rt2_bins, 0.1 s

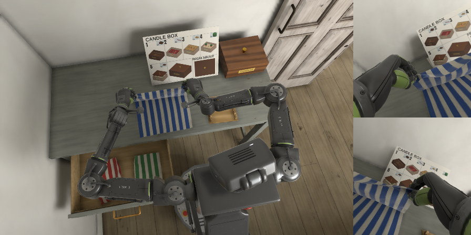R 553 79 994, 43 30 -85, 90 -5 44, 0, tips 18 45 122, 24 56 126, 6 50 123, -10 43 56, -22 42 51. L 552 357 999, 39 -24 -89, -92 -4 -39, 0, tips 17 -43 122, 23 -57 125, 6 -55 124, -10 -43 56, -22 -41 51. Base. Camera -18 210 2052, 36 -5 -93, -18 -98 -2

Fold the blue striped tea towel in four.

0 122 128 123 128 128 128 255 128 128 128 128 128 128 128 128 128 128 128 128 128 128 128 122 128 123 129 133 128 255 128 128 128 128 128 128 128 128 128 128 128 128 128 128 128 128 128 128
